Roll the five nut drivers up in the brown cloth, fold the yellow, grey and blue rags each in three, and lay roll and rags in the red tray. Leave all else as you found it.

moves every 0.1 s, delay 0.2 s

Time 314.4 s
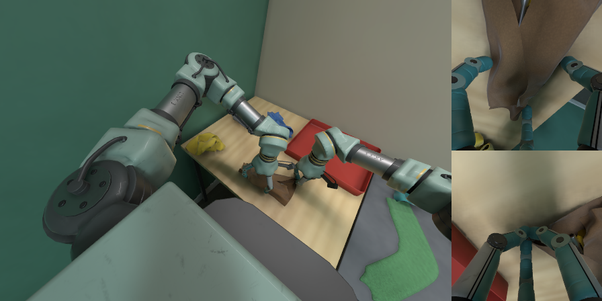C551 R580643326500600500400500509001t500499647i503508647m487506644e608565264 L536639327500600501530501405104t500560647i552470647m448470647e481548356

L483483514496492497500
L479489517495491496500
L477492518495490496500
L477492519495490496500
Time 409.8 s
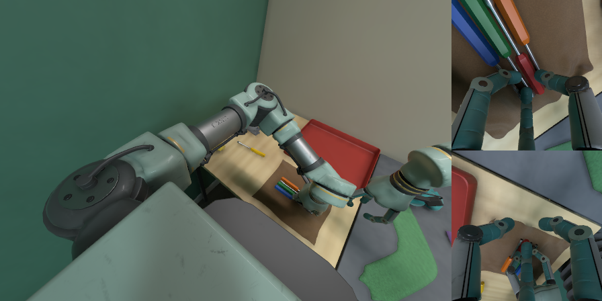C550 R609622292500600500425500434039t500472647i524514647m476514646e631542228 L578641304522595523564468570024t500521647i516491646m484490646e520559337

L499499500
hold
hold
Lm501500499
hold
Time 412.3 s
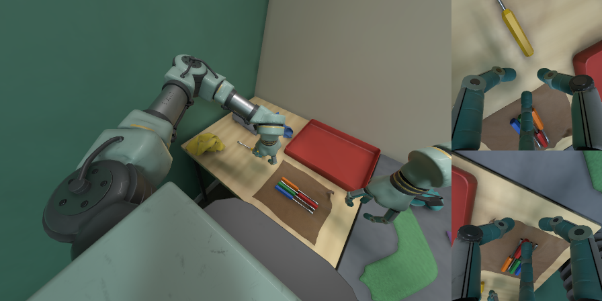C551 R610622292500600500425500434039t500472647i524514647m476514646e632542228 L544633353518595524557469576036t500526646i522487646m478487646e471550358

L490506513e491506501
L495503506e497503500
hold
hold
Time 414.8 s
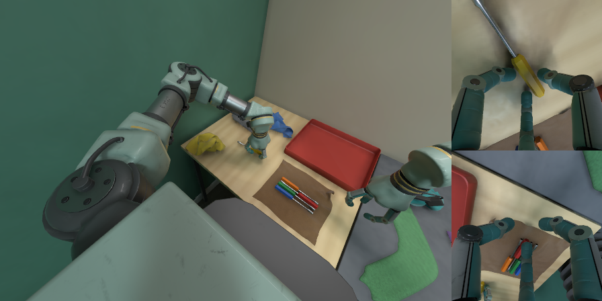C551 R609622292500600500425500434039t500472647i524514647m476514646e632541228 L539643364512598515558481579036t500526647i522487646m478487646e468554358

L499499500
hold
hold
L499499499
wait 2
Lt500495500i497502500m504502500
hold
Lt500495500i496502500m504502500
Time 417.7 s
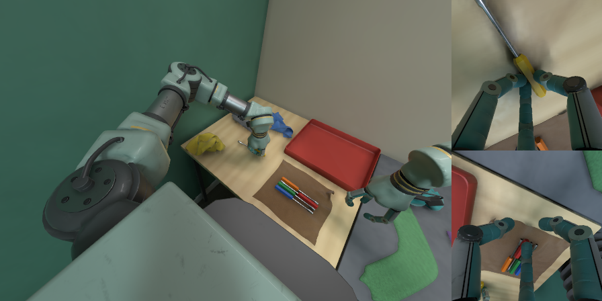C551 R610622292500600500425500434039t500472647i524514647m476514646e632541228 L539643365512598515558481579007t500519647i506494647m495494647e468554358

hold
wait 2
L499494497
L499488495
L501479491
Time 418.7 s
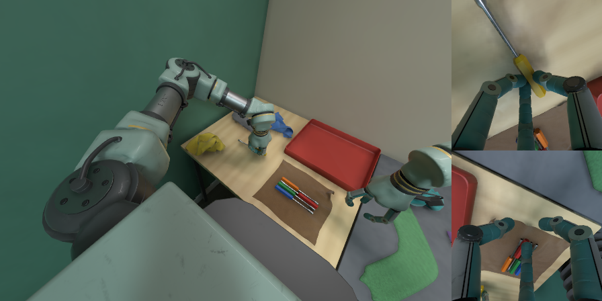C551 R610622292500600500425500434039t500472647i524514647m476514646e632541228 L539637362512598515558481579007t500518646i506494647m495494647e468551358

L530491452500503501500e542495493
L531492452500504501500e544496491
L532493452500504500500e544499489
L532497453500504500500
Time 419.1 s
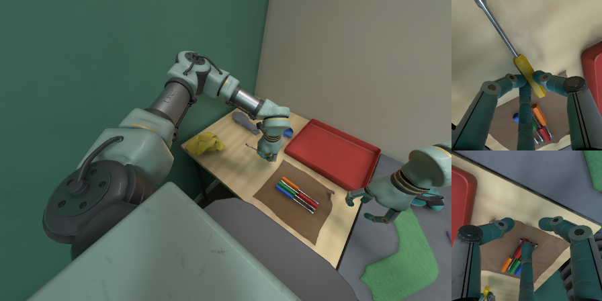C551 R610621292500600500425500434039t500472647i524514647m476514646e632541228 L548632348512598515561481577007t500518646i506494647m495494647e478547357

L534500454500503500500
L535501455500503500500
L536501455500504499500
L534501457500504499500
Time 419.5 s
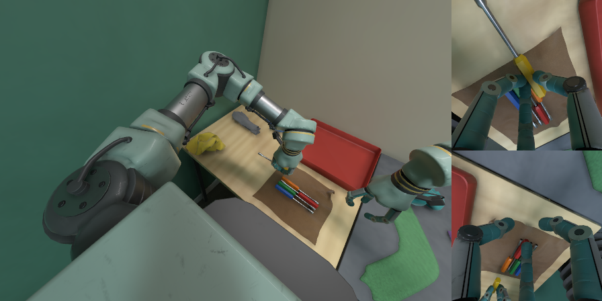C551 R609621292500600500425500434039t500472647i524514647m476514646e631541228 L560631331512598514565481574007t500518646i506494647m495494647e494546352

L532502458500504499500
L528504464
L524506471500502500500
L517507480
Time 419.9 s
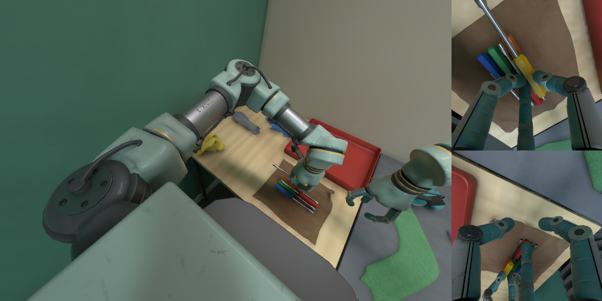C551 R609621292500600500425500434039t500472647i524514647m476514646e631541228 L573632316513598514568481571007t500518646i506494647m495494647e510549344

L511506487
hold
L501500498
hold
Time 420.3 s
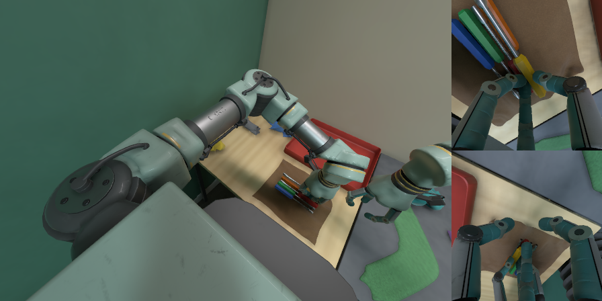C550 R609621292500600500425500434039t500472647i524514647m476514646e631541228 L580634307513598513570481569007t500518646i506494647m495494647e519552338

hold
L498501500
L498504500
L498507500
L499507500
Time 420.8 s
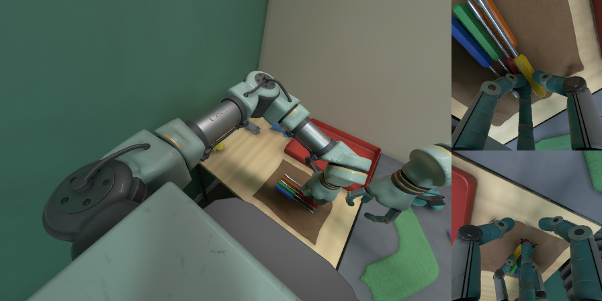C551 R609621292500600500425500434039t500472647i524514647m476514646e631541228 L581635307514598513570481569007t500518646i506494647m495494647e520552338

L499507500
L499506500
hold
hold
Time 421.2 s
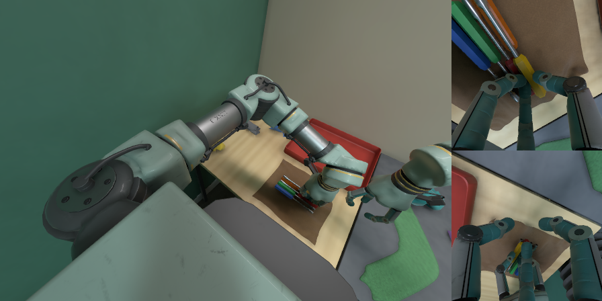C551 R609621292500600500425500434039t500472647i524514647m476514646e631541228 L581638307513598513569481569007t500518646i506494647m495494647e520554337

L498499499t500487494i486511489m514511489
Lt500491497i492508494m509508494
Lt500494498i495506496m506506496
hold
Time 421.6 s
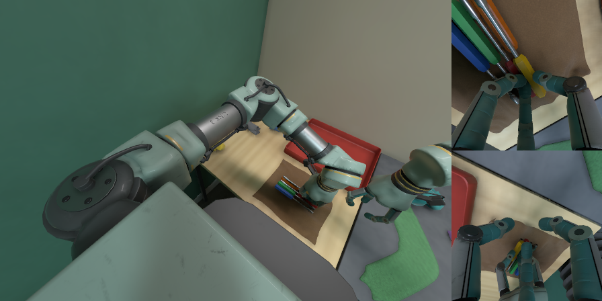C550 R609621292500600500425500434039t500472647i524514647m476514646e631541228 L581639307514598513569481569007t500518646i506494647m495494647e520555337

hold
hold
Lm505506495
Lt500494498i498503497m501504497
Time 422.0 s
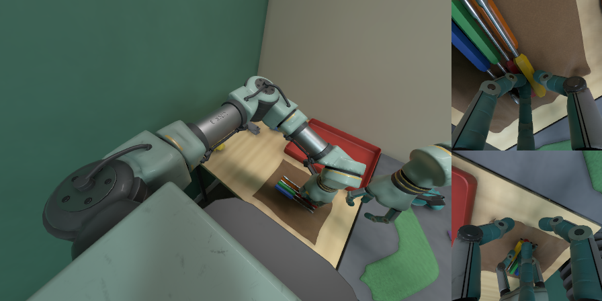C550 R609621292500600500425500434039t500472647i524514647m476514646e631541228 L581639307514598513570481569008t500519647i507494647m495494647e520555337

Lt500497499i505499499m494500499
Lt500499499i509497500m490497500
Li510497500m489497500
Li509497501m490497501
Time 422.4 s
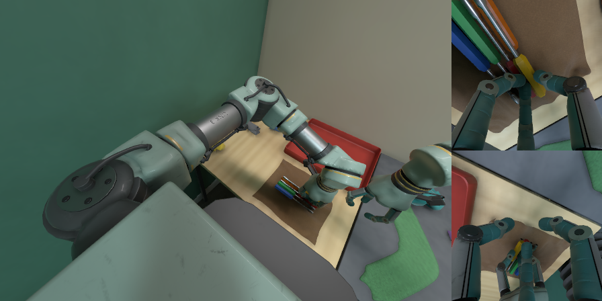C550 R609621292500600500425500434039t500472647i524514647m476514646e631541228 L581639307513598513570481569011t500519647i508493646m493493646e520555337

Li507498501m492498501
Li505498501
hold
hold
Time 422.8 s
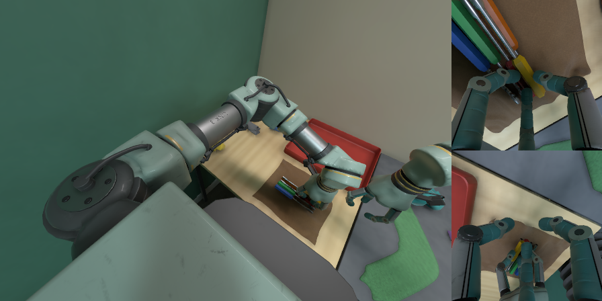C550 R609621292500600500425500434039t500472647i524514647m476514646e631541228 L581639307514598513570481569024t500519646i517490646m482490646e520555337

hold
L499495500t500505500i504498500m496497500
L498490500t500506500i504498500
L492486500501500499500i504498500
L484485501502499498500t500501500i499500500m501500500
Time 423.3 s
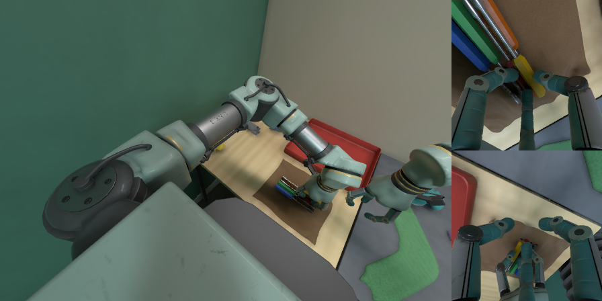C550 R609621292500600500425500434039t500472647i524514647m476514646e631541228 L581638307513598513570481569030t500521646i521489647m479489647e520555337

L476488501503499496500m503501500
L471493501504499496500
L468496501504499495500
L467498501505498496500i499500500
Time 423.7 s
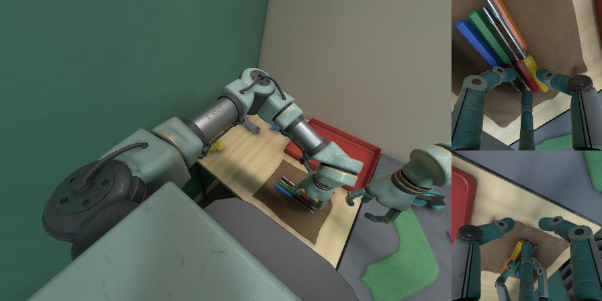C550 R609621292500600500425500434039t500472647i524514647m476514646e631541228 L575634307516597516568477569032t500524646i521488647m479488647e517551340

L467498501505498496500
L468499501504499496500
L471503504504499496500
L476507506e487503508
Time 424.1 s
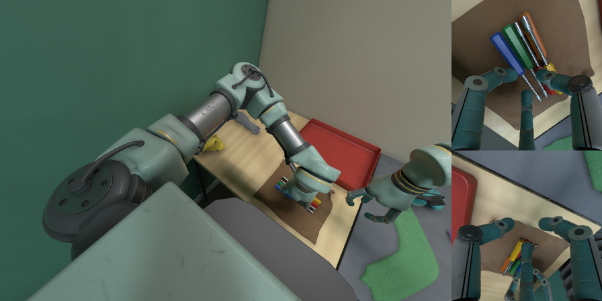C551 R609621292500600500425500434039t500472647i524514647m476514646e631541228 L564633308521595522566469569031t500524646i520488646m480489647e511550344

L483510507e491505505
L490509506
hold
hold
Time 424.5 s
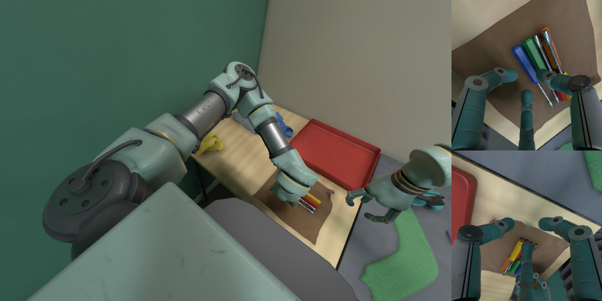C551 R610621292500600500425500434039t500472647i524514647m476514646e632541228 L557636310524594525564465569031t500524646i520488646m480489647e507550346

hold
L499503500
L500506501
L500509501
L501509501
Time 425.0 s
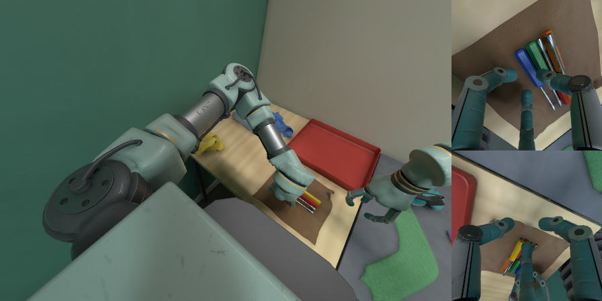C551 R609621292500600500425500434039t500472647i524514647m476514646e631541228 L556638311524594525564466569031t500524646i520488646m480489647e506551347

L501509501
L501508501
hold
L499501500
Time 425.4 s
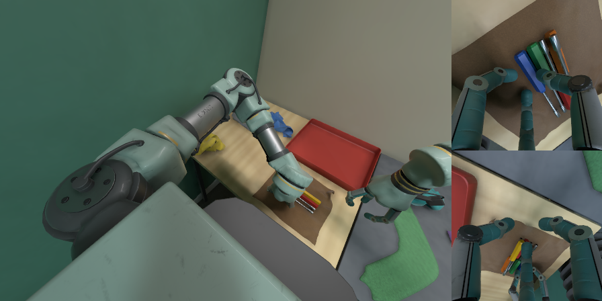C551 R609621292500600500425500434039t500472647i524514647m476514646e631541228 L557642311524594525564466569031t500524646i520488646m480489647e506554347

Lt500499500
L499499500
hold
hold
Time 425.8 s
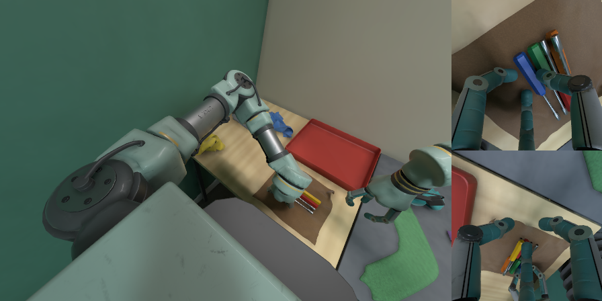C551 R609621292500600500425500434039t500472647i524514647m476514646e631541228 L557643311524594525564466568031t500523646i520488646m480489647e506556347

Lt500501500i497502500m504502500
Li496503500
Lm504502500
Li496503500m504503500
Li496502500m504503500
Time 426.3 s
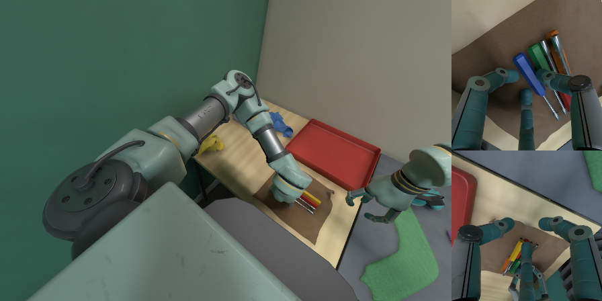C551 R609621292500600500425500434039t500472647i524514647m476514646e631541228 L557643311524594525564466569026t500523646i518490647m483490647e506556347

Li496502500m504503500
Li495502500m505502500
Li495502500m505502500
Li495503500m505502500
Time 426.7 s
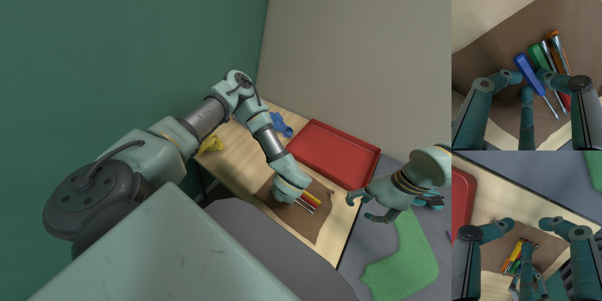C551 R609621292500600500425500434039t500472647i524514647m476514646e631541228 L557643311524594525564466569020t500523646i513492647m487493647e506556347

Li495503500m505503500
Li495503500m505503500
Li495503499m505503499
Lt500497499i496503497m505503497
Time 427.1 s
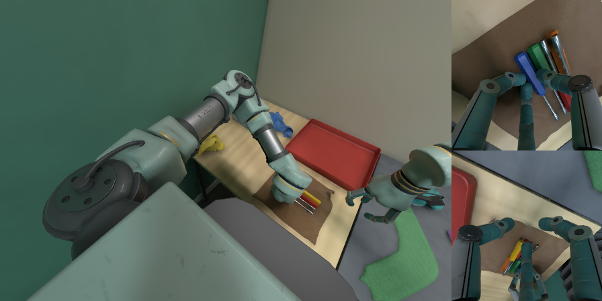C551 R609621292500600500425500434039t500472647i524514647m476514646e631541228 L557643311524594525564466569013t500524646i508495647m492495647e506556347

Lt500491497i489506492m511507492
Lt500485494i483509487m518510486
Li482509487m518510486
Lt500486494i482510487m518511487
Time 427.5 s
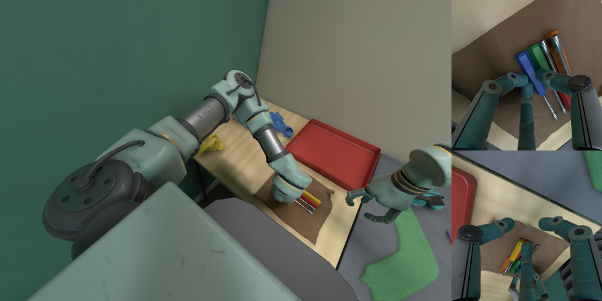C551 R610621292500600500425500434039t500472647i524514647m476514646e631541228 L557643311524594525564466569008t500523646i506497646m494497646e506556347

hold
hold
hold
hold
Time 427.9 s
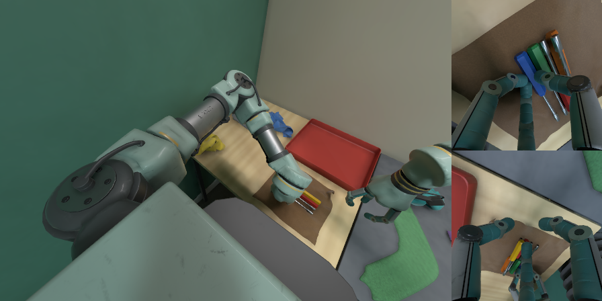C551 R609621292500600500425500434039t500472647i524514647m476514646e631541228 L557643311524594525564466569007t500520645i506496646m495496646e506556347

hold
L499495499
L499491499
L499486499
L499484501499500501500
L502485504
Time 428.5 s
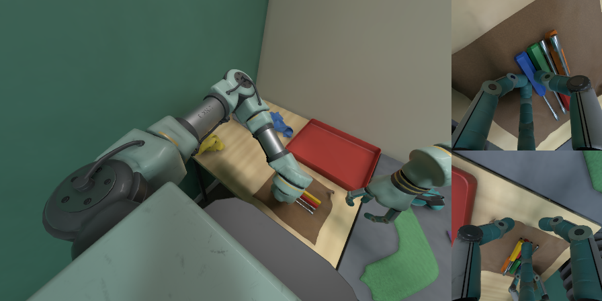C551 R609621292500600500425500434039t500472647i524514647m476514646e631541228 L557642311524594525564466569007t500520645i506496646m495496646e506555347

L506487508498501502500
L510490510497501502500
L511493511497501503500
L510495510497501502500
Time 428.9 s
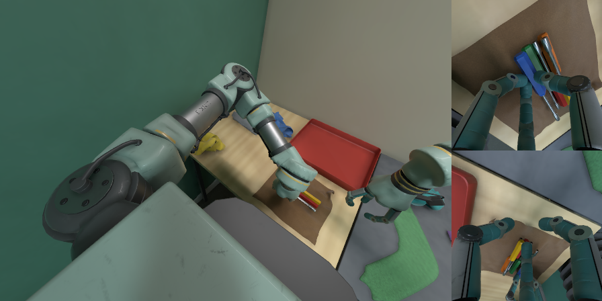C551 R609621292500600500425500434039t500472647i524514647m476514646e631541228 L558637313523594524565467569007t500520645i506496646m495496646e505551348

L507496508498501502500
hold
hold
L499498500
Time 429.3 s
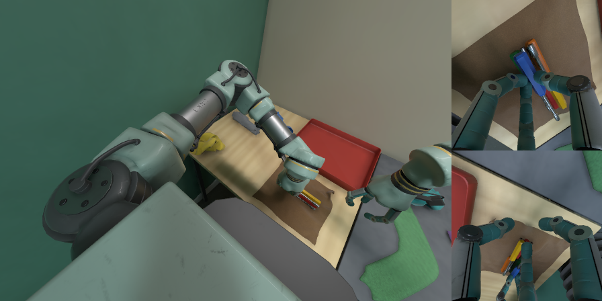C551 R609621292500600500425500434039t500472647i524514647m476514646e631541228 L562635316520596520567472569007t500520645i506496646m495496646e503550348

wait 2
L500501500499500499500
L501504501499499498500
L502506502498499498500
L501507502499499498500e498506501
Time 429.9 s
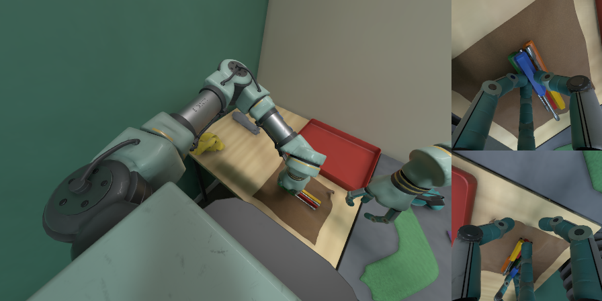C551 R609621292500600500425500434039t500472647i524514647m476514646e631541228 L562635317519596519567473569007t500520645i506496646m495496646e503550348

L500507501499499499500
L499506500
L499504500
hold
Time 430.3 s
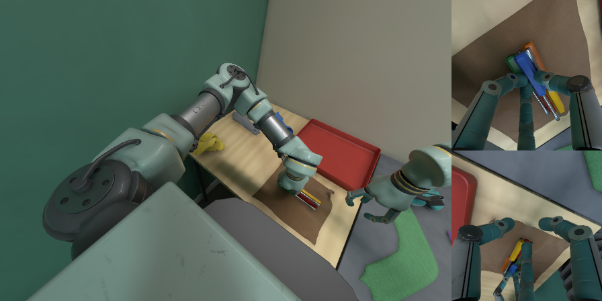C551 R609621292500600500425500434039t500472647i524514647m476514646e631541228 L563638318521596518565472570007t500520645i506496646m495496647e502552349

hold
hold
hold
Lt500491497i489507491m511508491
Lt500496500i502500497m498500497
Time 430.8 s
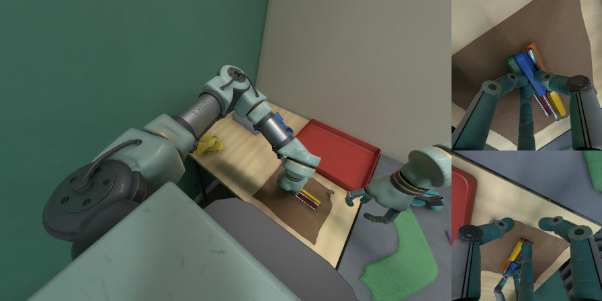C551 R609622292500600500425500434039t500472647i524514647m476514646e631541228 L563640318521596518565472571007t500520645i506496646m495496647e502553349

Lt500500502i511495500m489495500
Li511495501m488495501
Li511496502m488496502
Li505498501m494498501
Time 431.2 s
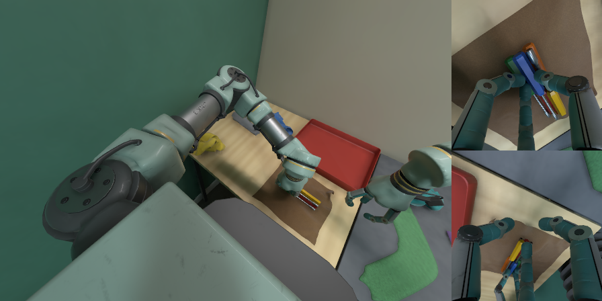C551 R609622292500600500425500434039t500472647i524514647m476514646e631541228 L563640318521596518565472571015t500520646i511493645m490492645e502553349

Li504498501m498499500
hold
Lm501500500
hold
hold
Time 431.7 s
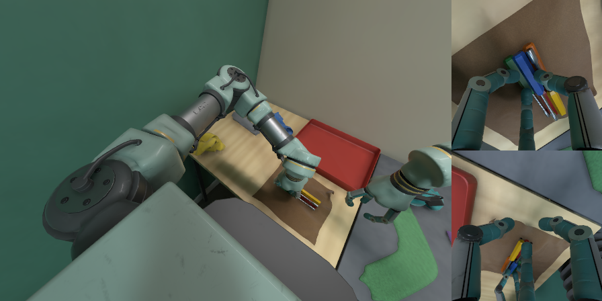C551 R609622292500600500425500434039t500472647i524514647m476514646e631541228 L563639318521596518565472571025t500520647i517490646m482490647e502553349

R499499501500501500500 L499495499t500508500i509495501m493496500
R499500503500503500500 L499489500i511494501
R498501506500508500500 L500482502499498500500i511494501
R498502509500512500500 L500478507498495500500i503498500
R498503513500516500500 L502480516496490502500i498501500m499500500
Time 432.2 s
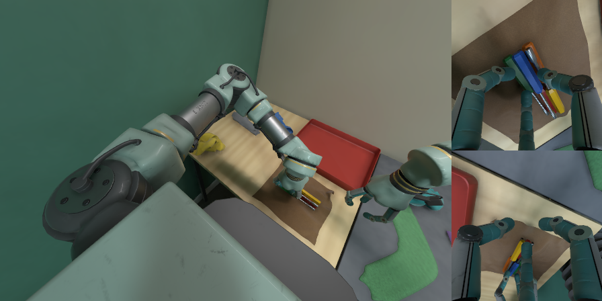C551 R610622293500600500424500435039t500472647i524514647m476514646e631542229 L563637318521596518565472571039t500527647i525486647m477487647e502552349

R498504516500519500500 L504486524494486503500
R497505517500521500500 L505491529493483504500
R497506517500521500500 L505493531493482503500
R497505517500521499500 L506493531493482503500
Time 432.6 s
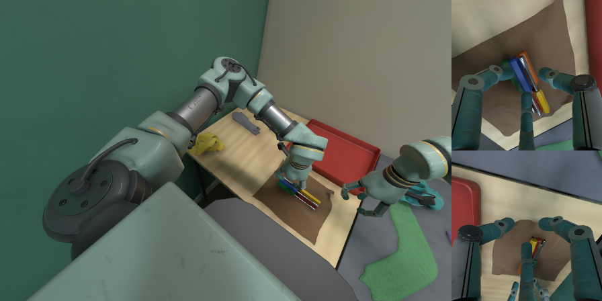C550 R609624297500600500412500452039t500472647i524514647m476514646e630544233 L564631324517597515556478580041t500528647i525486647m476486647e500549350

R497505516501521499500 L506494531493481503500
R496507515501520500500 L506498530493481504500
R497510515500518500500 L505503529494480504500
R496513515500516500500 L505508527495480504500
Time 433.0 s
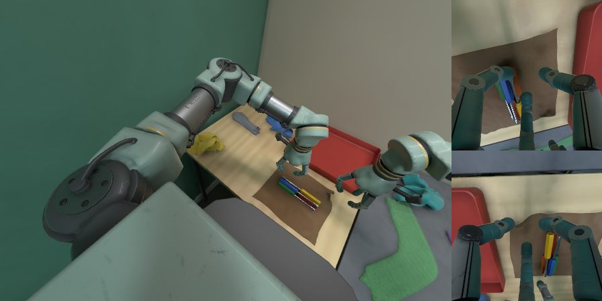C551 R608626303500600500403500477039t500472647i524514647m476514646e628547238 L567630335510599509537488592040t500528647i525486647m476486647e497549351

R496514514500515500500 L504511526495480503500
R496514512501513500500 L504511525496481503500
R497512510500512500500 L504511522496484502500
R497509508500509499500 L503508516497488502500
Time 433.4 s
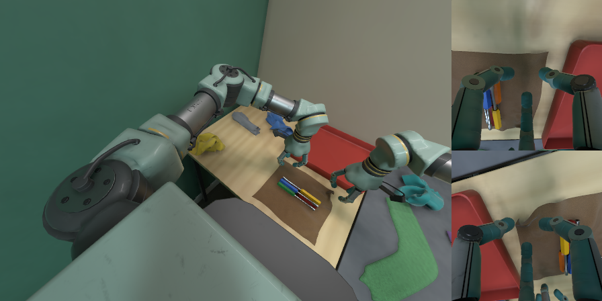C551 R607631309500600500400500497039t500472647i524514647m476514646e625551243 L568633345503600503513496599040t500528647i525486647m476486647e499553350

R498506505500506499500 L501505511498491501500
L500502505
R499500500501501500500
hold
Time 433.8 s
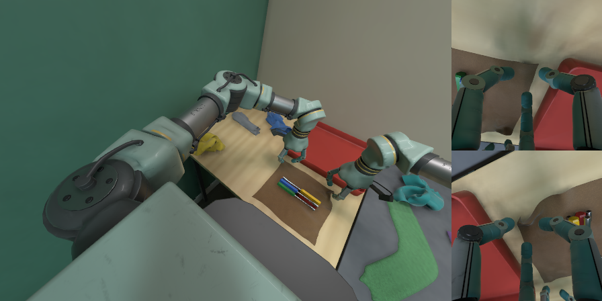C551 R607635312500600499400500508039t500472647i524514647m476514646e623555246 L569636351500600499498501600040t500528647i525486647m476486647e501556349

hold
R500502500500502500500 L499501499500499500500
R500505500500504500500 L500504499500498500500
R500509500500506500500 L500507498
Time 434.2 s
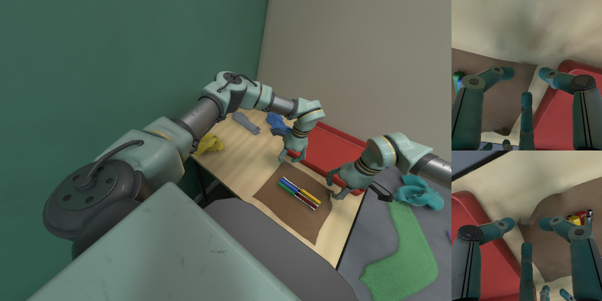C551 R607635312500600500400500508039t500472647i524514647m476514646e623555246 L569636351500600500497500600040t500528647i525486647m476486647e501557349

R501510500500507500500 L501508498500498500500
R501510500500507500500 L500508498500497500500
R501509500500507500500 L500508499
R501510499500505500500 L500508499501498500500
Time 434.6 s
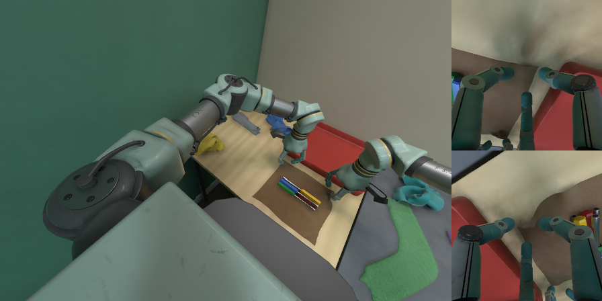C551 R607638312500600500401500516039t500472647i524514647m476514646e623558247 L570639351500600499494501600040t500528647i525486647m476486647e502558348

R500510499500504500500 L500509499
R500509499 L500509499500499500500
R499507499 L499508499
R499504499 L499505499
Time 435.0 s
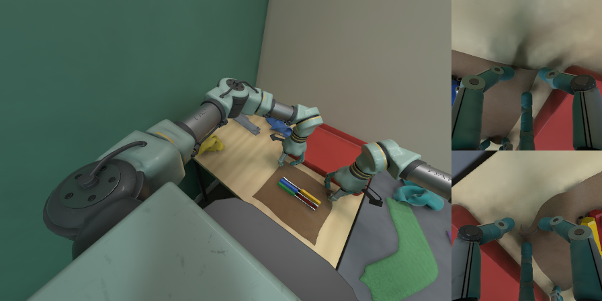C551 R608642313500600500402500522039t500472647i524514647m476514646e622561247 L570643351500600500492500600040t500528647i525486647m476486647e503561348

hold
hold
Rt500505500i496498500m503498500 L499501498t500495500i496502500m504502500
Rt500506500i495498500m504498500 L499501497i495503500m505502500
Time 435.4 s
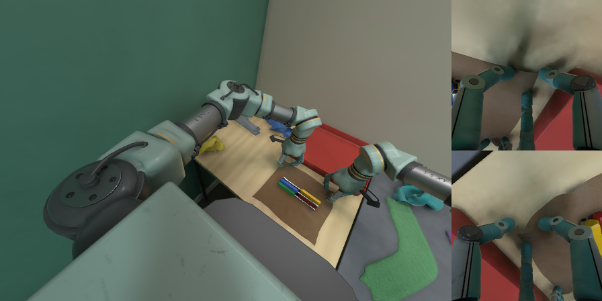C551 R608644313500600500403500522039t500472647i524514647m476513646e622562247 L570644351500600499491501600040t500528647i524486647m476486647e503562348

Rt500506500 L498501496t500494500m505502500
R499499499t500506500i495498500m504498500 L498501496t500494500i495502500m505502500
Rt500506500i496497500m504498500 L498501496t500495500i496502500m505502500
R498500498t500506500i496497500m504497500 L498501496t500495500i496502500m505502500
